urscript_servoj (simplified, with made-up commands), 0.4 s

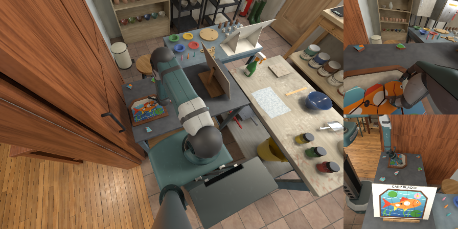R joints -2 73 107 -36 54, 563 56 34, 16 49 -85, 76 -62 -21, 28, tips 15 17 124, 15 74 126, 6 44 65. Torso joints 875. Base. Camera -3 149 966, 40 -17 -90, -40 -92 0
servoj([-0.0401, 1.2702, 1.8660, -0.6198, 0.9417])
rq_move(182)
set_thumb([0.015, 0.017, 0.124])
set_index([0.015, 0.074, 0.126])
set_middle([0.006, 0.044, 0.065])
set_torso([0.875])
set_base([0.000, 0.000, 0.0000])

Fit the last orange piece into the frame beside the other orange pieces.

rq_move(154)
set_thumb([0.015, 0.008, 0.124])
set_index([0.015, 0.083, 0.125])
set_middle([0.006, 0.043, 0.069])
set_base([0.000, 0.000, 0.0001])
